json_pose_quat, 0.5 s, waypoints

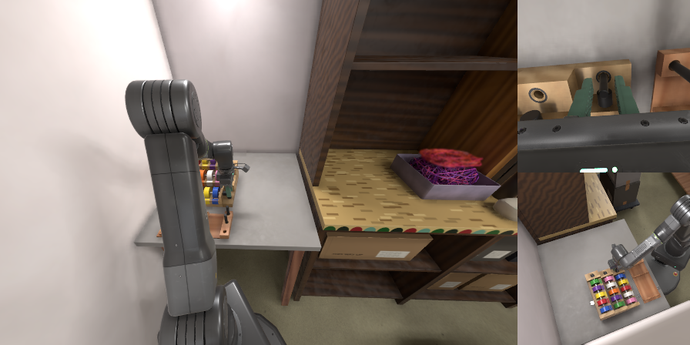R 472 -271 55, 0 0 -100, -81 58 0, 28. Base. Camera -97 -50 619, 66 -45 -60, -56 -83 0
{"arm": {"position": [0.472, -0.271, 0.055], "rotation": [0.000, 0.456, -0.890, 0.000], "gripper": 0.028}, "base": [0.000, 0.000, 0.000]}

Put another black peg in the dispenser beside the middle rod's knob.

{"arm": {"position": [0.454, -0.260, 0.110]}}
